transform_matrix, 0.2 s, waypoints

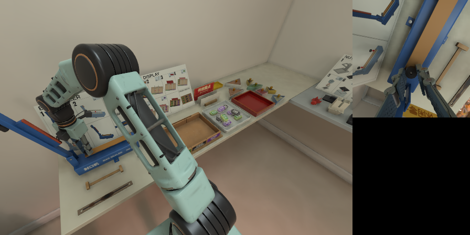R 549 237 105, 1 3 -100, -75 -66 -3, 24. Base. Camera -10 91 673, 62 -40 -68, -54 -84 0
matrix: 0.665 -0.747 0.006 0.549 -0.747 -0.664 0.033 0.237 -0.020 -0.026 -0.999 0.105; gripper: 0.024
base: 0.000 0.000 0.000

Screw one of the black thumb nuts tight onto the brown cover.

matrix: 0.670 -0.743 0.008 0.550 -0.742 -0.669 0.029 0.236 -0.016 -0.025 -1.000 0.106; gripper: 0.033
